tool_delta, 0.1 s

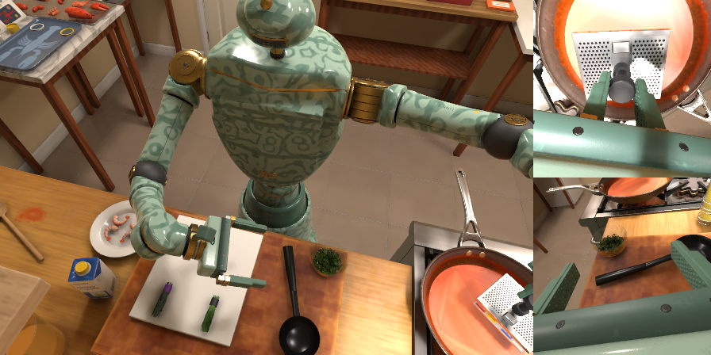R -9 638 287, 93 38 -1, -1 0 -100, 110. L 517 644 193, -1 100 -1, -29 0 96, 28. Base. Camera 1740, 1 79 61, 100 -1 0

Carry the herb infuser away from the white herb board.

R500500500500500500500 L499508520500500500473 B500500500
